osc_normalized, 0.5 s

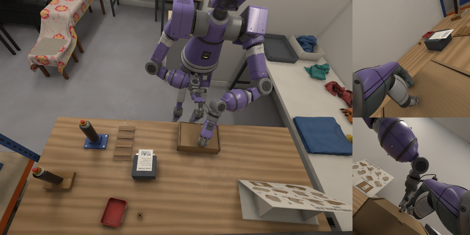R 380 -8 126, 81 11 -57, 57 7 82, 0, tips 14 41 123, 22 51 126, 4 50 125, -12 51 122. L 524 -9 96, 8 -3 -100, -96 28 -8, 32, tips 15 -23 125, 21 -70 125, 4 -70 125, -13 -70 122. Base. Camera 924 -243 937, -53 9 -84, -3 99 12

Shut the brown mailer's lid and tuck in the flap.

[0.232, -0.388, 0.093, 0.001, -0.018, -0.037, 0.46, 0.003, -0.119, 0.013, 0.002, 0.122, 0.009, -0.001, 0.101, -0.001, 0.000, 0.117, 0.001, -0.003, 0.001, 0.212, 0.000, 0.000, 0.000, 0.37, 0.008, -0.009, -0.001, 0.000, 0.000, 0.000, 0.000, 0.000, 0.000, 0.000, 0.000, 0.000, 0.000, 0.000, 0.000]
